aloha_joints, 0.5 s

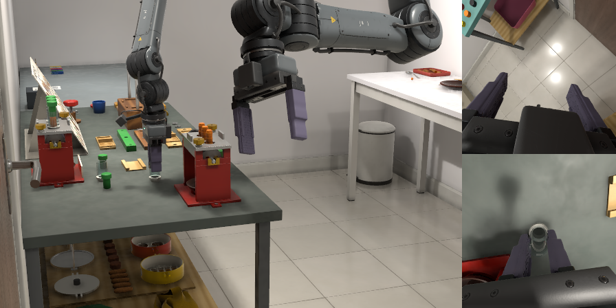R joints 46 46 -110 78 -32 -18 -46, 319 -340 45, 0 0 -100, -28 -96 0, 27. L joints 12 26 -1 92 3 -92 10, 527 493 329, 18 44 -88, 29 -88 -37, 94. Torso joints 708. Base. Camera 1136 1326 593, -52 -81 -27, -84 54 0
[0.203, 0.453, -0.016, 1.600, 0.060, -1.603, 0.170, 1.00, 0.807, 0.807, -1.928, 1.355, -0.553, -0.321, -0.811, 0.29, 0.708, 0.000, 0.000, 0.000]

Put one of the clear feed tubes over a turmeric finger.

[0.203, 0.453, -0.015, 1.602, 0.060, -1.605, 0.170, 1.00, 0.949, 0.954, -1.946, 1.627, -0.679, -0.383, -0.777, 0.23, 0.707, 0.000, 0.000, 0.000]
